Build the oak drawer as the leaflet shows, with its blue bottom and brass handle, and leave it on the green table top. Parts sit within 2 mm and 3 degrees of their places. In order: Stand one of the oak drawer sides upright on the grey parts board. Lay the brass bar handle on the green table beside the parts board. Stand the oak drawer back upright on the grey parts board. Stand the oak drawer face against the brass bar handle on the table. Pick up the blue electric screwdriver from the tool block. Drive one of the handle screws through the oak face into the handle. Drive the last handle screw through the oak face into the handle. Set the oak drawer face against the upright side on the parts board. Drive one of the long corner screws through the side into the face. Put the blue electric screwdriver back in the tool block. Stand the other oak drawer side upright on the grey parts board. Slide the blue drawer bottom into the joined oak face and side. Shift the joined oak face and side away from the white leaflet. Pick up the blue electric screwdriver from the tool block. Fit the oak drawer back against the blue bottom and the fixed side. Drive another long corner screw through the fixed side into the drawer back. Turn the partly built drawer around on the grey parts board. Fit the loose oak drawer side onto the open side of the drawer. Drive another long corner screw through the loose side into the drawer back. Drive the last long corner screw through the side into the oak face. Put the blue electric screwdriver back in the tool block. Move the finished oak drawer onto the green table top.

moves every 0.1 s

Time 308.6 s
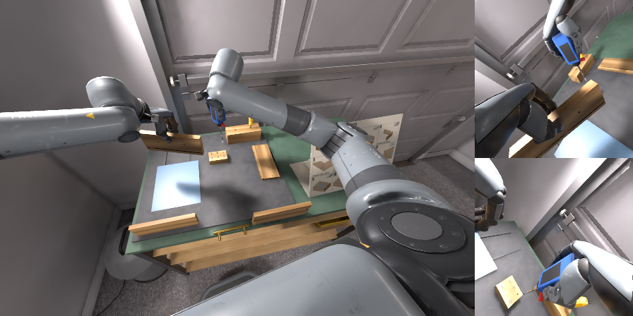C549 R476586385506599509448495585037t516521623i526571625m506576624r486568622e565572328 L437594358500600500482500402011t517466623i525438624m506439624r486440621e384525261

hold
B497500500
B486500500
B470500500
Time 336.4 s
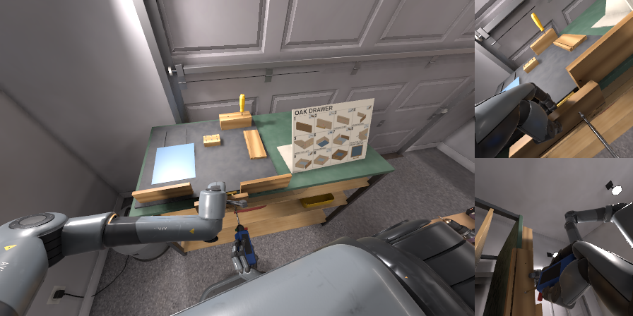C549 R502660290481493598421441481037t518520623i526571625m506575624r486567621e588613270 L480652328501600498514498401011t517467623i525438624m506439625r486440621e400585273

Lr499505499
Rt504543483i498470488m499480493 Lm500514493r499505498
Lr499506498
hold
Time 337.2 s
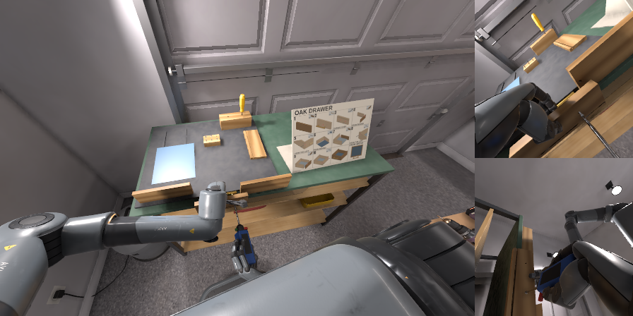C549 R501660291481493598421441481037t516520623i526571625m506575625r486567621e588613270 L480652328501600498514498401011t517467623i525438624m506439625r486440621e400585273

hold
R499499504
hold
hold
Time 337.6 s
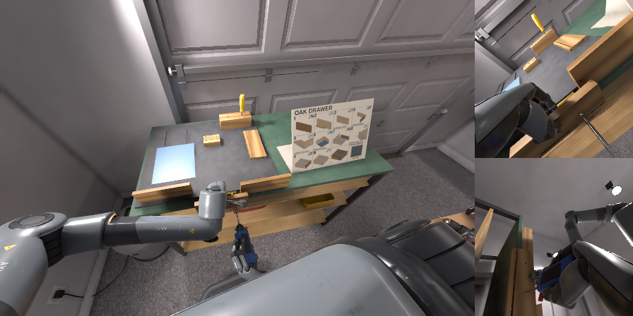C549 R501660291481493598421441481037t516520623i526571625m506575625r486567621e588613270 L480652328501600498514498401011t517467623i525438624m506439625r486440621e400585274

hold
R499500504
hold
hold
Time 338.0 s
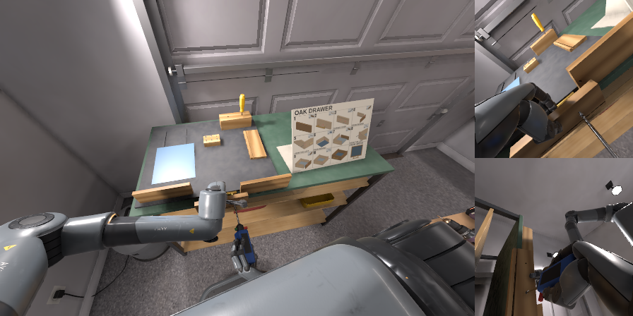C549 R501660291481493598421441481037t516520623i526571625m506576625r486567621e588613270 L480652328502600498514498401011t517467623i525439624m506439625r486440621e400585273

R500499504
hold
Rt507543483
hold
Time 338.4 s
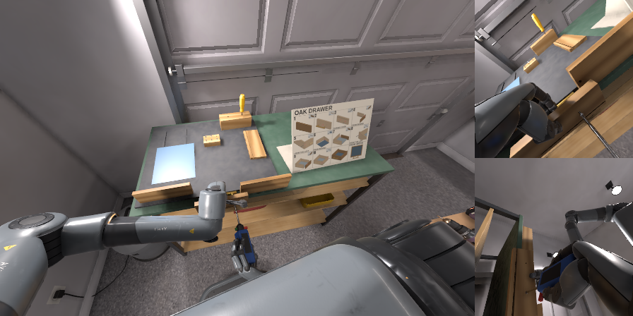C549 R501660292481493598421441481037t517520623i526571625m506575625r486567621e588613271 L480652328502600498514498401011t517467623i525438624m506439625r486440621e400585274

hold
R499499504
R498498504
hold
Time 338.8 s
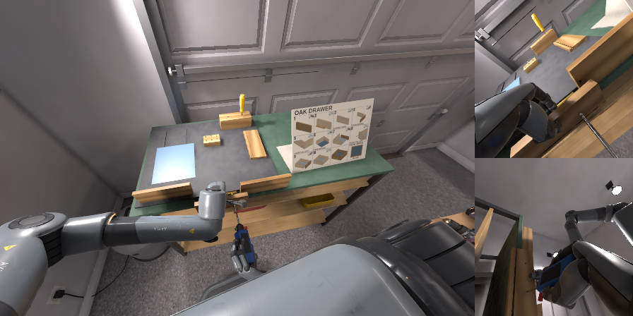C549 R501660291481493598421441481037t517520623i526571625m506575625r486567621e588613271 L480652328502600498514498401011t517467623i525438624m506439625r486440621e400585274

R499498504
R500499505
R501499505
R501500505500500501500
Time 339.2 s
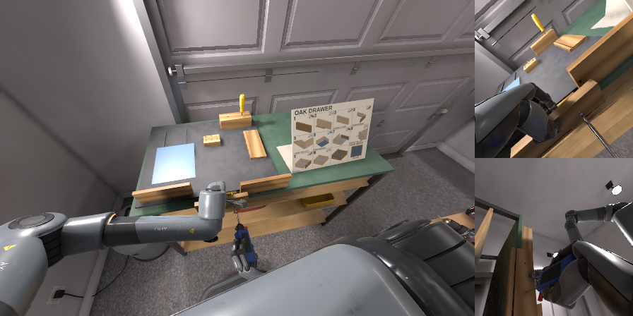C549 R501660292481493598421441481037t517520623i526571625m506575625r486567621e588613271 L480652328502600498514498401011t517467623i525438624m506439625r486440621e399585274

hold
R500501504
R500501505
R499501505
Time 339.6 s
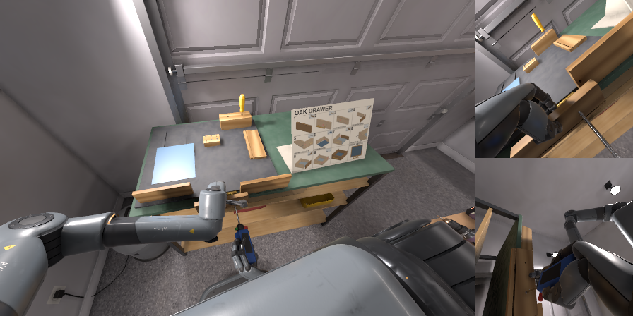C549 R502660292481493598422441480037t517520623i526571625m506575625r486567621e588613271 L480652328502600498514498401011t517467623i525438624m506439625r486440621e400585274

R498501504
R498501504
R498500504
R497500505
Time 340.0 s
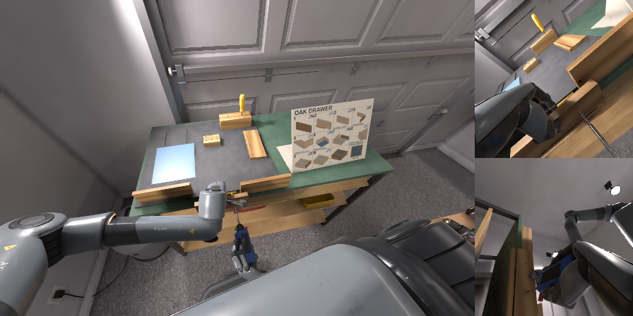C549 R501660292481493598422441480037t517520623i526571625m506575625r486567621e588613271 L480652328501600498514498401011t517467623i525439624m506439625r486440621e400585274

R497499504
hold
R498498505
R499498505
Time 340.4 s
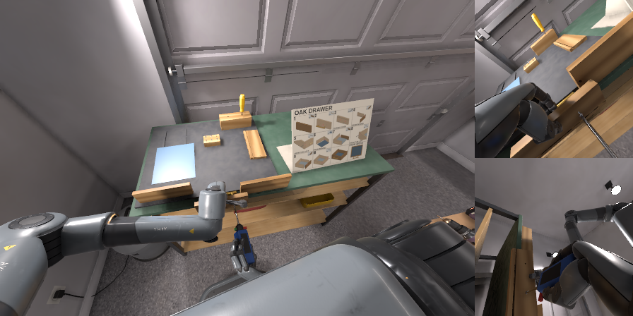C549 R501660291481493598422441481037t517520623i526571625m506575625r486567621e587613270 L480652328501600498514498401011t517467623i525439624m506439625r486440621e400585274

R500498505
R501498505
hold
hold
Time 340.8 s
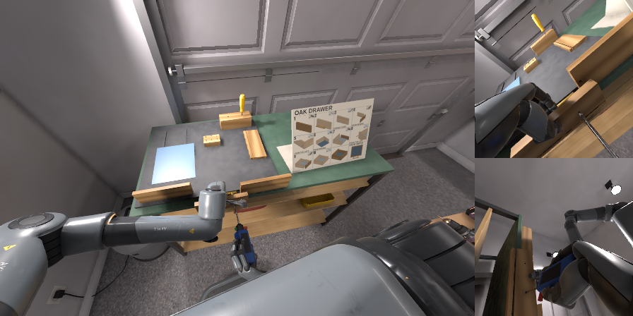C549 R501660292481493598422441481037t517520623i526571625m506575625r486567621e588613271 L480652328502600498514498401011t517467623i525438624m506439625r486440621e400585274

R500500505
R500501504
hold
hold
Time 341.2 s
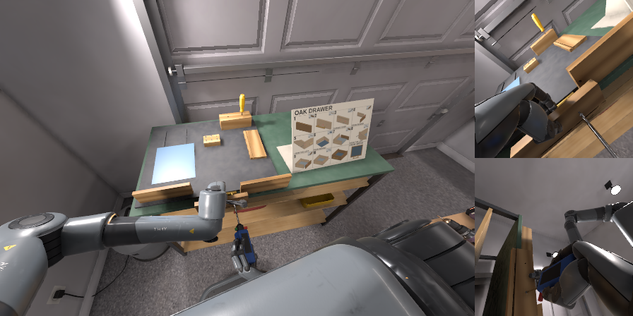C549 R501660292481493598422441481037t517520623i526571625m506575625r486567621e588613271 L480652328502600498514498401011t517467623i525439624m506439625r486440621e400585274

hold
hold
R499499505
hold
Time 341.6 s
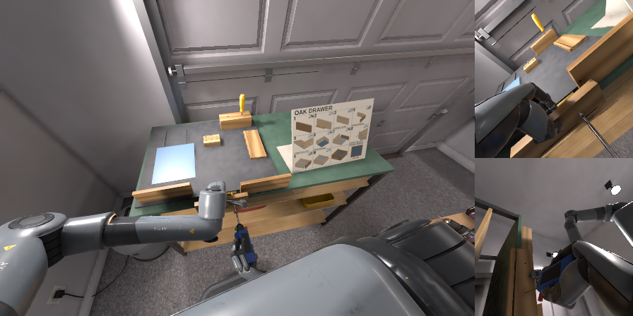C549 R501660292481493598422441481037t517520623i526571625m506575625r486567621e588613271 L480652328502600498514498401011t517467623i525438624m506439625r486440621e400585274

hold
hold
R499500504
hold
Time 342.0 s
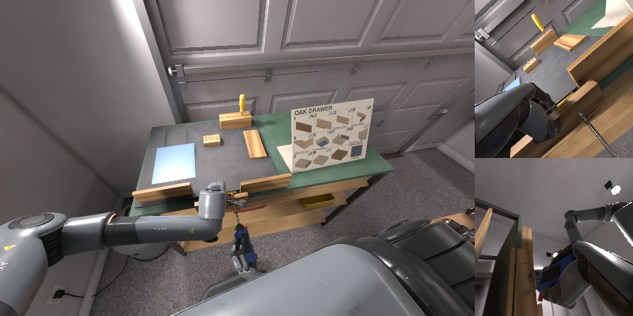C549 R501660292481493598422441481037t517520623i526571625m506575625r486567621e588613271 L480652328502600498514498401011t517467623i525439624m506439625r486440621e400585274

hold
hold
hold
R499499505499500500500 Lt506458477r499505498
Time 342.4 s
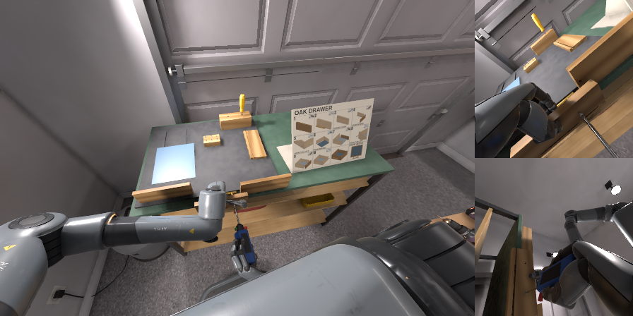C549 R501660292481493598422441481037t517520623i526571625m506575625r486567621e588613271 L480652328501600498514498401011t517467623i525439624m506439625r486440621e400585274

Lr499505498
Lr499505498
R500500505 Lr499505498
Lr499505499
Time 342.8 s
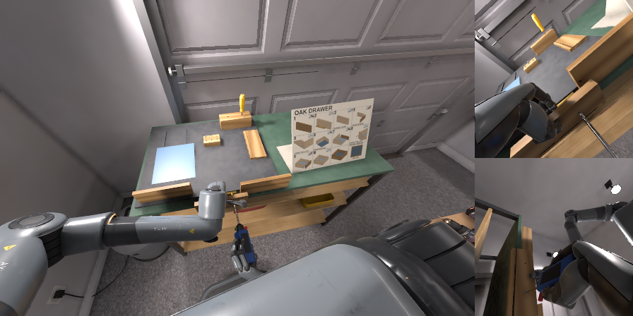C549 R501660292481493598422440481037t517520623i526571625m506575625r486567621e588613271 L480652328501600498514498401011t517467623i525439624m506439625r486440621e400585274

Lr499505499
Lr499505498
R499500504 Lr499506498
R500500502
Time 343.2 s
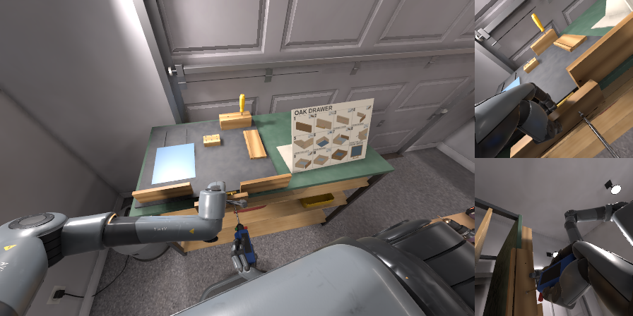C549 R501660292481493598422440481037t517520623i526571625m506575625r486567621e588613271 L480652328501600498515498401011t517467623i525439624m506439625r486440621e400585274

R500500500 Lr499505498
R500500499 L500501500r499505498
R500501499 L500501500
R500501499 L500501500
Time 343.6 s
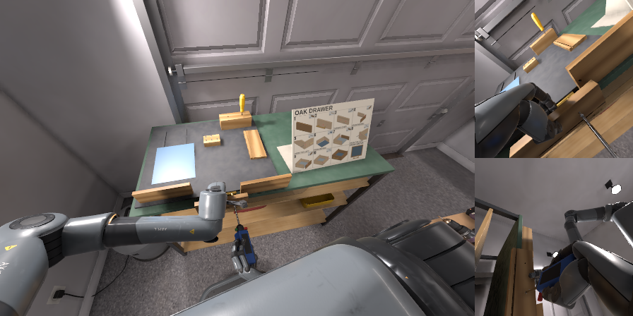C549 R501661291481494598422440481037t517520623i526571625m506575625r486567621e588613270 L480653328501600498514498401011t517467623i525439624m506439625r486440621e400585273

R500501499
L500500500
hold
hold
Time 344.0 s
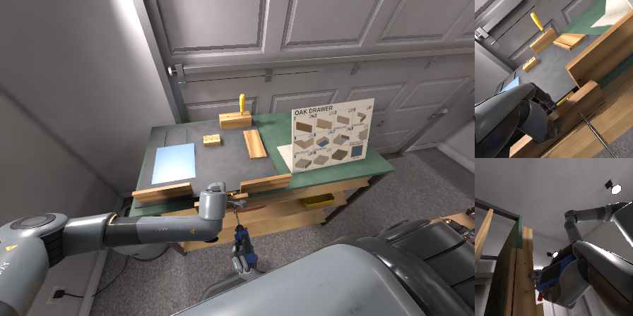C549 R501661291481494598422440481037t517520623i526571625m506575625r486567621e588613270 L480653328501600498514498401011t517467623i525439624m506439625r486440621e400585273

hold
R500499501
R500499502
R499500503
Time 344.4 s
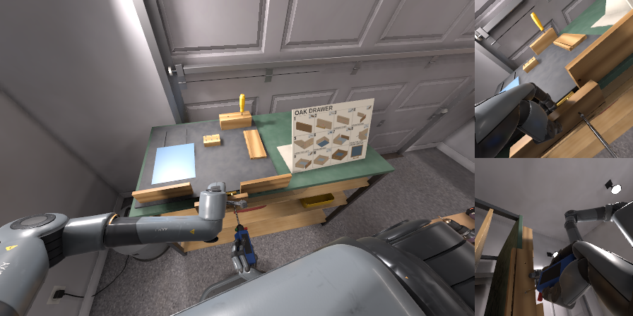C549 R501661291481494598422440481037t517520623i526571625m506575625r486567621e588613270 L480653328501600498514498401011t517467623i525438624m506439625r486440621e400585273

R499500503
hold
R500499504
hold
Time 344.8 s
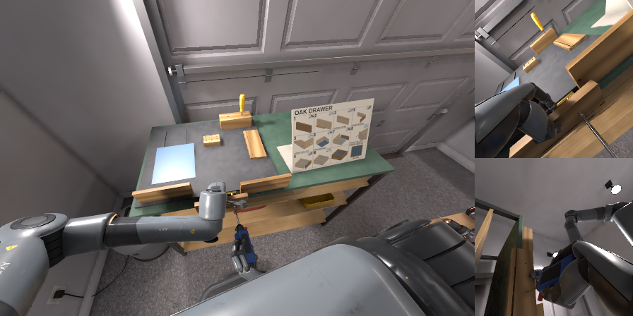C549 R501661291481494598422440481037t517520623i526571625m506575625r486567621e588613270 L480653328501600498515498401011t517467623i525438624m506439625r486440621e400585273

R499499504
hold
hold
hold
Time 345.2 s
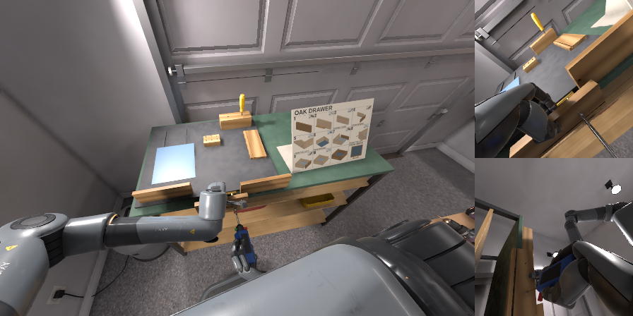C549 R501661291481494598422441481037t517520623i526571625m506575625r486567621e588613270 L480653328501600498515498401011t517467623i525438624m506439625r486440621e400585273

hold
hold
hold
hold
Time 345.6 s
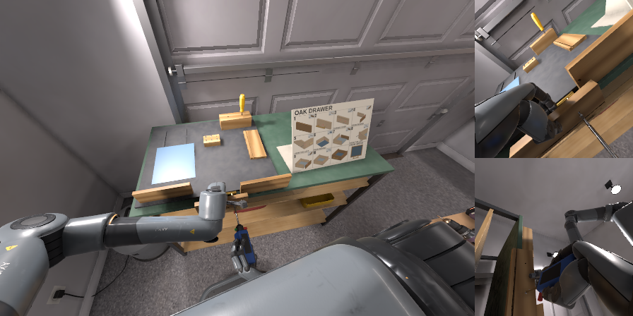C549 R501661291481494598422440481037t517520623i526571625m506575625r486567621e588613270 L480653328501600498515498401011t517467623i525438624m506439625r486440621e400585273

hold
R499498505
hold
R499498504
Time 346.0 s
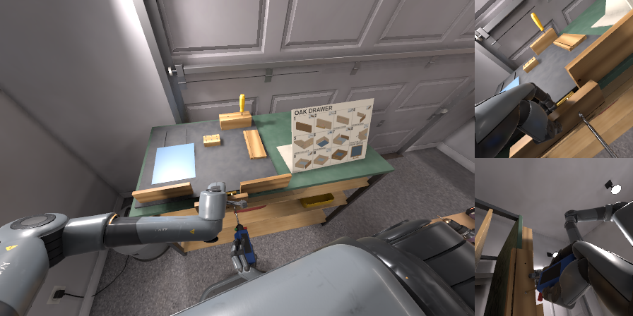C549 R501661291481494598422440481037t517520623i526571625m506575625r486567621e588613270 L480653328501600498515498401011t517467623i525438624m506439625r486440621e400585273

R500499505
R501499505
R501500505
hold
